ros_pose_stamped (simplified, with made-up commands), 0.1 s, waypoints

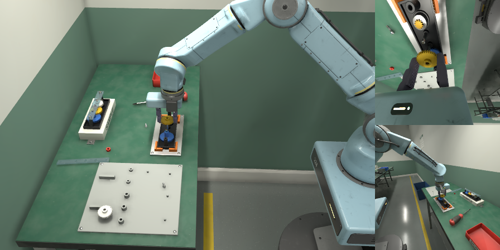R 634 -123 71, 1 0 -100, -100 0 -1, 38. Base. Camera 555 698 741, 3 -76 -65, -100 -4 0
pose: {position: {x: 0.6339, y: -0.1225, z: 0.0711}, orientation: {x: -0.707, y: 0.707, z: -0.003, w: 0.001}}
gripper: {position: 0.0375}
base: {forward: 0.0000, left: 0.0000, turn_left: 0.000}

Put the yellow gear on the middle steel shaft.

pose: {position: {x: 0.6341, y: -0.1226, z: 0.0649}, orientation: {x: -0.707, y: 0.707, z: -0.003, w: 0.001}}
gripper: {position: 0.0001}
base: {forward: 0.0004, left: 0.0000, turn_left: 0.000}
